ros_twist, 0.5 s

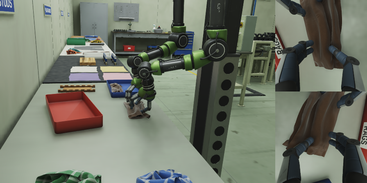R 357 -66 852, 33 40 -86, 82 33 47, 40, tips 0 -29 146, 12 28 147, -12 28 146. L 357 56 852, 33 -39 -86, -82 33 -47, 40, tips 0 29 146, 12 -28 147, -12 -28 147. Base. Camera 637 1257 1316, -22 -93 -29, -98 21 4

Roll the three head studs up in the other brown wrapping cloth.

right_twist: {linear: {x: 0.021, y: -0.002, z: -0.001}, angular: {x: 0.00, y: 0.00, z: -0.02}}
right_gripper: {position: 0.040}
right_thumb: {thumb_x: 0.000, thumb_y: 0.001, thumb_z: -0.002}
right_index: {index_x: 0.000, index_y: 0.000, index_z: 0.000}
right_middle: {middle_x: 0.000, middle_y: 0.000, middle_z: 0.000}
left_twist: {linear: {x: 0.020, y: -0.001, z: 0.001}, angular: {x: 0.00, y: 0.00, z: 0.00}}
left_gripper: {position: 0.039}
left_thumb: {thumb_x: 0.000, thumb_y: -0.001, thumb_z: -0.002}
left_index: {index_x: 0.000, index_y: 0.000, index_z: 0.000}
left_middle: {middle_x: 0.000, middle_y: 0.000, middle_z: 0.000}
cmd_vel: {linear: {x: 0.000, y: 0.000}, angular: {z: 0.000}}
